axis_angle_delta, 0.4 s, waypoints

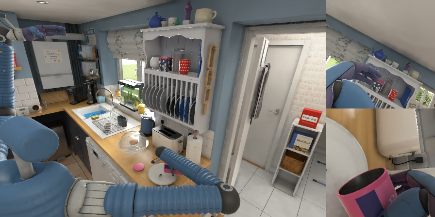R 513 -598 86, -13 -46 -88, 98 -18 -5, 102, tips 16 -35 132, 26 82 145, 7 82 144, -11 82 140. L 457 78 993, -14 -98 -11, -94 17 -31, 116, tips 15 27 139, 23 -111 142, 6 -111 142, -11 -111 137. Camera -446 -518 935, 93 2 -36, 3 -100 2

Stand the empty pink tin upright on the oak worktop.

right position: 4.3 3.3 2.4; rotation: 0.86 -0.35 -0.37 28.3; gripper: 8.7; thumb: -0.1 1.0 0.5; index: -0.1 -0.8 -0.1; middle: 0.0 -0.5 -0.1; ring: 0.1 -0.8 -0.1
left position: 0.1 0.0 0.0; rotation: -0.88 -0.38 -0.28 0.1
